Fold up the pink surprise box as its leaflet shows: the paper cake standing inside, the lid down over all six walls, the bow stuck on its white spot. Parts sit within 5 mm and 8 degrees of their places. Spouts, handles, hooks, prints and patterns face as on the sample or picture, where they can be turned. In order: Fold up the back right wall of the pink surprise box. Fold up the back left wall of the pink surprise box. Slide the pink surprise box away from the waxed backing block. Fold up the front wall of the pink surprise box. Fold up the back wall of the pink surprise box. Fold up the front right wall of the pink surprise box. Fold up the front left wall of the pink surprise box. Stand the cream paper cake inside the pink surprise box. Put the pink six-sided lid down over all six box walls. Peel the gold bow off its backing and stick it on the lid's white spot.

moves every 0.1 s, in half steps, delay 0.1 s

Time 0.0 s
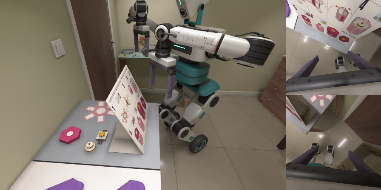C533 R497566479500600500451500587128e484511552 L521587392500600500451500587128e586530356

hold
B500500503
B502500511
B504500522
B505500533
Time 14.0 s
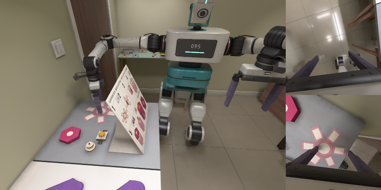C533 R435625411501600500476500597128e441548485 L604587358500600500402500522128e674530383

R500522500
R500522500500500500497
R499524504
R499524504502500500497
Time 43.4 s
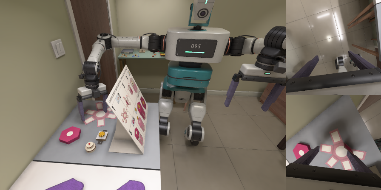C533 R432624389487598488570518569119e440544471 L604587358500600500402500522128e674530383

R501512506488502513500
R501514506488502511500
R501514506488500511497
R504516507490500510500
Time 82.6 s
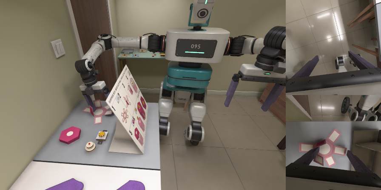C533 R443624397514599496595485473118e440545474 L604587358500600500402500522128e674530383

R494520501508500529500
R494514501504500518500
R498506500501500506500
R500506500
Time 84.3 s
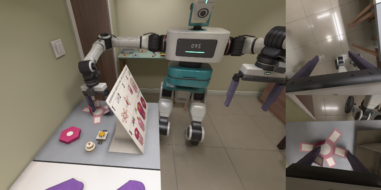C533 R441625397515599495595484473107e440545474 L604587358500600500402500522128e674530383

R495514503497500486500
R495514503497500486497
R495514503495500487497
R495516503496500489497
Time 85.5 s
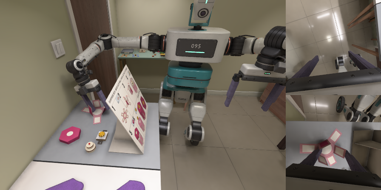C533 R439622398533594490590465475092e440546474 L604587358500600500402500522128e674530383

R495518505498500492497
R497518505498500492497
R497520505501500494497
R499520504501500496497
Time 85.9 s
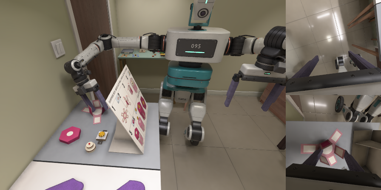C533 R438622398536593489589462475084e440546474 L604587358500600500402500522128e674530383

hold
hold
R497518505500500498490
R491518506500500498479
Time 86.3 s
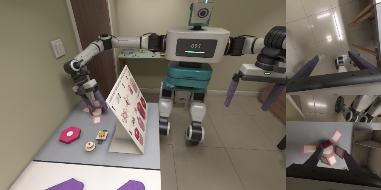C533 R437623398535593490589463475073e440546474 L604587358500600500402500522128e674530383

R491514506500498498500
R491514506502498498489
R489516504
R491514504500500498491
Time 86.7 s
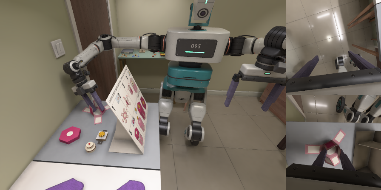C533 R435624399536593490590463475049e440546473 L604587358500600500402500522128e674530383

R487516505500500502500
R489516504502500508494
R489518504505500515500
R493518504506500519500
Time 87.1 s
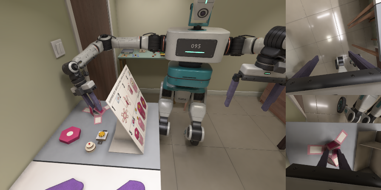C533 R434625399532594491591467475032e440546474 L604587358500600500402500522128e674530383

R493518504506500519500
R493516506505500515508
R491510506506500521500
R487504507510500530500
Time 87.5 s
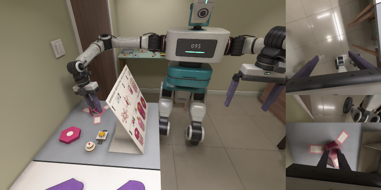C533 R433625399519598494595480474033e440546475 L604587358500600500402500522128e674530383

R491508506511500532500
R496508501508500527500
R498508500504500518500
hold
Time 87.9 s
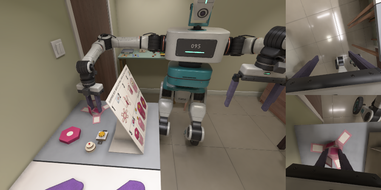C533 R431626400498600500596502473041e440545474 L604587358500600500402500522128e674530383

hold
hold
hold
hold
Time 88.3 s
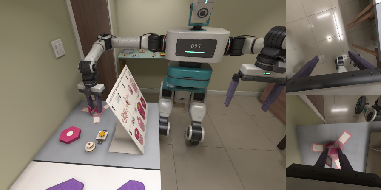C533 R431626400497600500596503473041e440545474 L604587358500600500402500522128e674530383

hold
hold
hold
hold
hold
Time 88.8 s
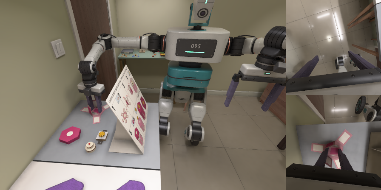C533 R431626400497600500596503473041e440545474 L604587358500600500402500522128e674530383

hold
hold
hold
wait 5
R500510500500500498500
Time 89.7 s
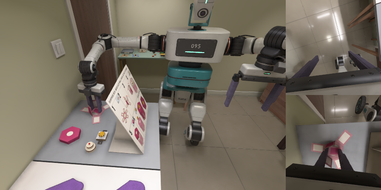C533 R431626400497600500596503473041e440545474 L604587358500600500402500522128e674530383

R500510502498500488500
R502510502495500477500
R500508502492500473500
R500508500493500475513
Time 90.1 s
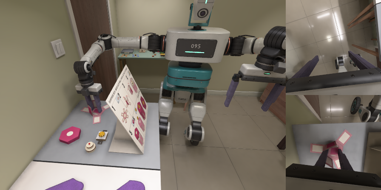C533 R431626400511599496596488474040e440546475 L604587358500600500402500522128e674530383

R506508499496500482500
R512508498498500490530
R516512497500500502500
R512518499504502509518
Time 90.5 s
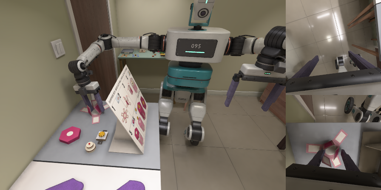C533 R433625399516599495595483474070e440546475 L604587358500600500402500522128e674530383

R520516498505500513500
R516514501505500515500e501492494
R520496500504500511500
R520474496503500505500
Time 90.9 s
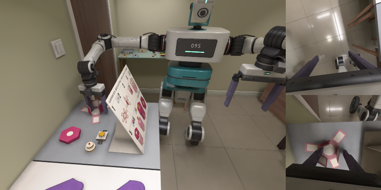C533 R437626399504600499596496473085e440545474 L604587358500600500402500522128e674529383

R513448495501500504500
R510434498501500504500
R508436498
R504446499500500502540
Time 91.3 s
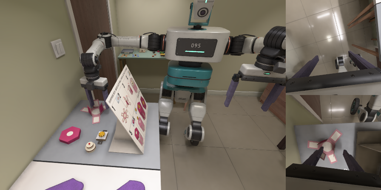C533 R439613398501600499596499473085e440543474 L604587358500600500402500522128e674529383

R484468503500500502540
R461488510502500502540
R434498518502500500540
R421500521500500500540
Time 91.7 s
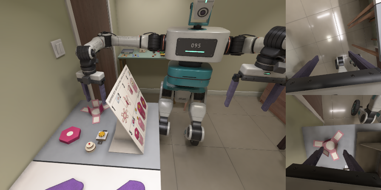C533 R431609400500600500596500473102e440543475 L604587358500600500402500522128e674529383

R428500519500500500527
R448500513
R473500508
hold
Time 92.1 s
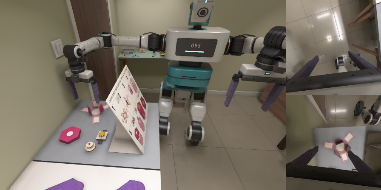C533 R420608403500600500596500473128e440543476 L604587358500600500402500522128e674529383

R498500500
hold
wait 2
R500516500500500500497
R500536500
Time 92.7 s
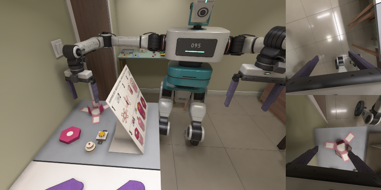C533 R419609403500600500596500473128e440544476 L604587358500600500402500522128e674529383

R504556499
R510566498
R510558498
R508544498
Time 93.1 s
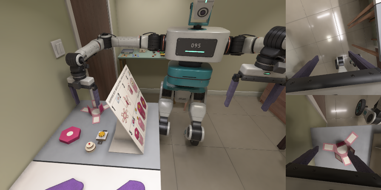C533 R421621403500600500596500473125e440545475 L604587358500600500402500522128e674529383

R506530499
R498532502
R493536504503500504500
R493538506504500507497
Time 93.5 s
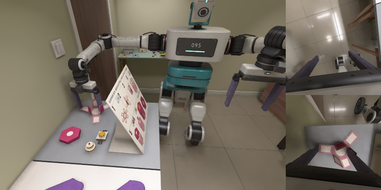C533 R422624402504600498596496474125e440546475 L604587358500600500402500522128e674529383

R493538506
R493538506506502511500
hold
R491538508507502515497
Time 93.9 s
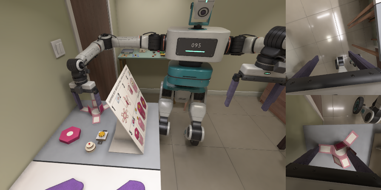C533 R423625402507600496596492475122e440546475 L605587358500600500402500522128e674529383

hold
R489536508510502516497
hold
R488536509510502516497
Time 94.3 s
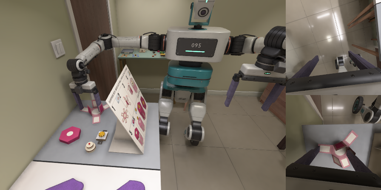C533 R423625402507600496596492475116e440546475 L605587358500600500402500522128e674529383

hold
R489532508510504516509
R497520507
R499512506510502516515
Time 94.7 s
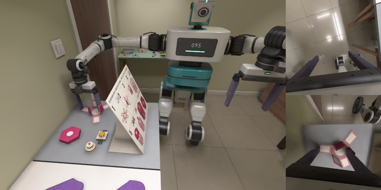C533 R423624402507600496596493475113e440546475 L605587358500600500402500522128e674529383

R491504508
R489500506
R489498506
R493498504
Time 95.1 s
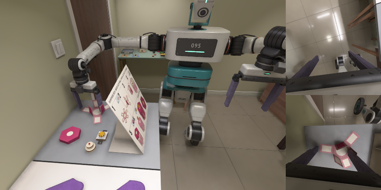C533 R422623402503600499597497474128e440546475 L604587358500600500402500522128e674529383

hold
hold
hold
hold
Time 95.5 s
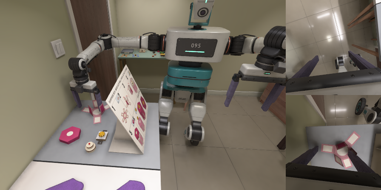C533 R422623403501600500596499474128e440546475 L604587358500600500402500522128e674529383

hold
R498500500
R495498503
R489498504
R487500505500500502500
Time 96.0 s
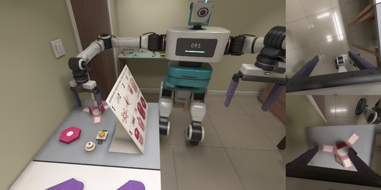C533 R421623403500600500596500474128e440546475 L604587358500600500402500522128e674529383

R490500502
R496500501
hold
hold
hold
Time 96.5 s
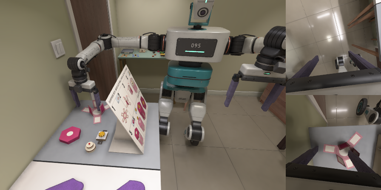C533 R420623404499600500597501474128e440546475 L604587358500600500402500522128e674529383

R506508499500498500497
R511516496
R513518495
R512514498
R506512499500500498497
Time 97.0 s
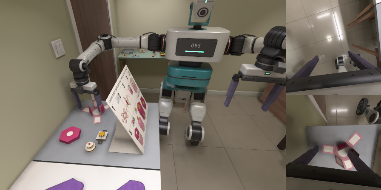C533 R422626403499600500597501475125e440546475 L604587358500600500402500522128e674529383

R502512500
R500512500
R500512500500500500497
R498514500
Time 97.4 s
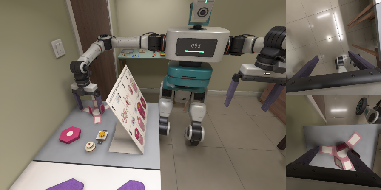C533 R423627403501600500597499475119e440546474 L604587358500600500402500522128e674529383

R496516501500500502497
hold
R498518502
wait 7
R498516502
R500516502501500506500
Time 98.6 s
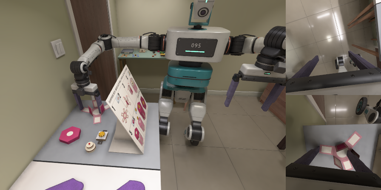C533 R423627402501600499597499475118e440546474 L604587358500600500402500522128e674529383

R500514502
R500514502504502507500
R500512502504502509500
R500512502505500513500
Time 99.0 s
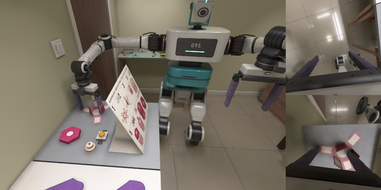C533 R423627402498600500597501475118e440546475 L604587358500600500402500522128e674529383

R500510502506500517500
R500512502506500519500
R500514502505500515500
R498518502504500509497
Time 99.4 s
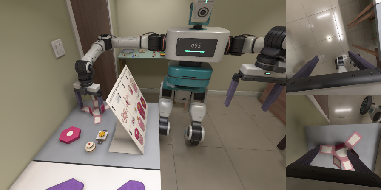C533 R423625402490599502596510475117e440546474 L604587358500600500402500522128e674529383

hold
hold
hold
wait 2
R500516502504500511497
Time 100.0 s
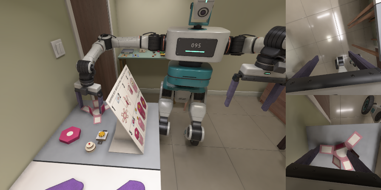C533 R423625402489599502596511475117e440546474 L604587358500600500402500522128e674529383

R500512502506500517500
R502512502506502517500
R502512502506502517497
R502514502505500515497
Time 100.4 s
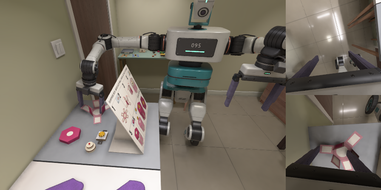C533 R424624402480598504595520475114e440546473 L604587358500600500402500522128e674529383

R502514502505500513497e501494487
R502514502505500513497e503492483
R502516502505500513497
R502516502505500513497
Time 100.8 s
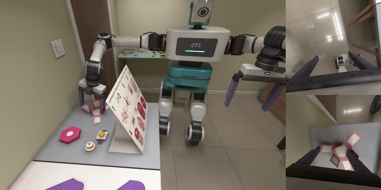C533 R424622402472596506593528476111e440544471 L604587358500600500402500522128e674529383

R502516502504500511497
R502518502504500511497
R502518502504502511497
R502518502504502509497
